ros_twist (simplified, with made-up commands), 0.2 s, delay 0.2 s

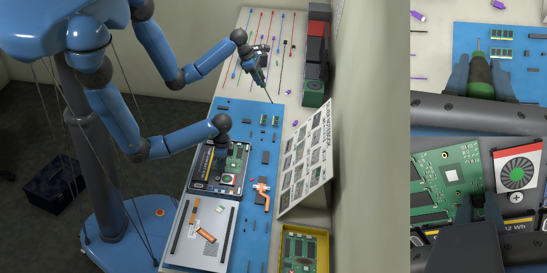R 441 -32 37, 1 0 -100, 0 -100 0, 20. L 541 382 183, 47 -1 -88, -11 -99 -5, 30. Base. Camera 624 -1194 1259, -15 73 -67, 98 20 -1

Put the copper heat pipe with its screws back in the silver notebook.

right_twist: {linear: {x: 0.064, y: -0.029, z: 0.048}, angular: {x: 0.00, y: 0.00, z: 0.75}}
right_gripper: {position: 0.016}
left_twist: {linear: {x: 0.000, y: 0.000, z: 0.000}, angular: {x: 0.00, y: 0.00, z: 0.00}}
left_gripper: {position: 0.020}
cmd_vel: {linear: {x: 0.000, y: 0.000}, angular: {z: 0.00}}
